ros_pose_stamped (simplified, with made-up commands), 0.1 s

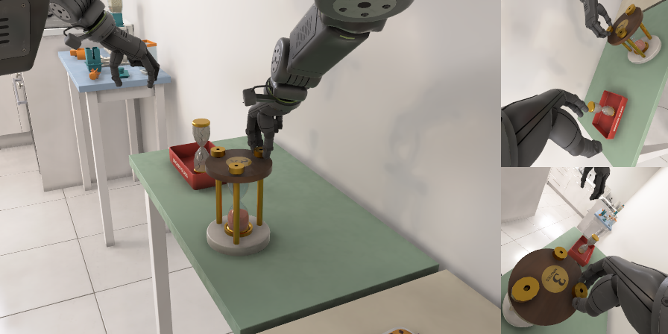R 486 -114 175, 0 -2 -100, 37 93 -2, 19, tips 12 23 104, 21 56 105, 6 55 105, -8 34 49, -18 34 43. L 437 208 245, 20 24 -95, -77 64 0, 50, tips 13 -7 105, 20 -71 106, 5 -70 105, -8 -34 56, -18 -32 50. Base. Camera -128 -685 533, 65 63 -42, 70 -71 1
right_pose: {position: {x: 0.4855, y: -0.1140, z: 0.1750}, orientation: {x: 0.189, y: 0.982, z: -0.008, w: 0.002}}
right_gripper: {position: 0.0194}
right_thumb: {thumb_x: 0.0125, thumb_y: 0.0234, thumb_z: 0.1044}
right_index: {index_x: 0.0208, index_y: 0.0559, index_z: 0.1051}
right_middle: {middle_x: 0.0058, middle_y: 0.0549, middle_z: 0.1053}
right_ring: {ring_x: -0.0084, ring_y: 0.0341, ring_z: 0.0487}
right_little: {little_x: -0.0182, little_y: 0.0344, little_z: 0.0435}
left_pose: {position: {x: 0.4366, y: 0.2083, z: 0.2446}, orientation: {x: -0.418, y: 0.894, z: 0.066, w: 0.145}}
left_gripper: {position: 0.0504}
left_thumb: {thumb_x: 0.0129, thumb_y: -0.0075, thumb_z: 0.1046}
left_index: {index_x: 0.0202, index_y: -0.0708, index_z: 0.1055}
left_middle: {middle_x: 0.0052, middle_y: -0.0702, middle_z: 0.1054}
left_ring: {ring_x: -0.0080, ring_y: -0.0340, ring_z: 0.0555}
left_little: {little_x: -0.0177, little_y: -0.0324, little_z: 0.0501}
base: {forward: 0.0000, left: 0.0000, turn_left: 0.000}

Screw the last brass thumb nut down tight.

right_pose: {position: {x: 0.4865, y: -0.1139, z: 0.1755}, orientation: {x: 0.353, y: 0.936, z: -0.003, w: -0.001}}
right_gripper: {position: 0.0044}
right_thumb: {thumb_x: 0.0145, thumb_y: 0.0400, thumb_z: 0.0994}
right_index: {index_x: 0.0191, index_y: 0.0471, index_z: 0.1025}
right_middle: {middle_x: 0.0053, middle_y: 0.0465, middle_z: 0.1023}
right_ring: {ring_x: -0.0085, ring_y: 0.0341, ring_z: 0.0487}
right_little: {little_x: -0.0179, little_y: 0.0343, little_z: 0.0434}
left_pose: {position: {x: 0.4373, y: 0.2084, z: 0.2443}, orientation: {x: -0.418, y: 0.895, z: 0.066, w: 0.145}}
left_gripper: {position: 0.0505}
left_thumb: {thumb_x: 0.0130, thumb_y: -0.0076, thumb_z: 0.1046}
left_index: {index_x: 0.0202, index_y: -0.0702, index_z: 0.1055}
left_middle: {middle_x: 0.0052, middle_y: -0.0697, middle_z: 0.1054}
left_ring: {ring_x: -0.0080, ring_y: -0.0341, ring_z: 0.0556}
left_little: {little_x: -0.0175, little_y: -0.0324, little_z: 0.0502}
base: {forward: 0.0001, left: -0.0001, turn_left: 0.000}
